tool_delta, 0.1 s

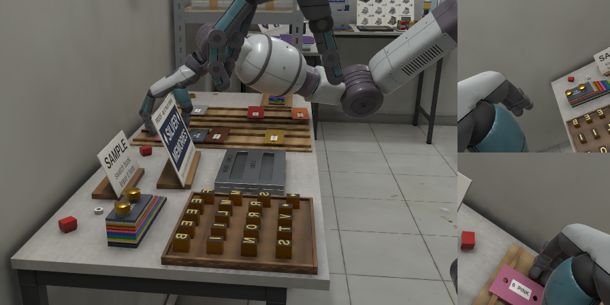R -158 388 1271, -3 100 0, -100 -3 9, 52, tips 22 22 153, 30 94 154, 5 95 155. L 63 123 644, 0 100 0, 100 0 5, 119, tips 22 14 152, 30 -130 154, 6 -130 154. Base. Camera 415, 0 34 94, 100 0 0

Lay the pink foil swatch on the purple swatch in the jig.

R500500506500500500493t500504500i500496500m500494499 L501499501 B500500500
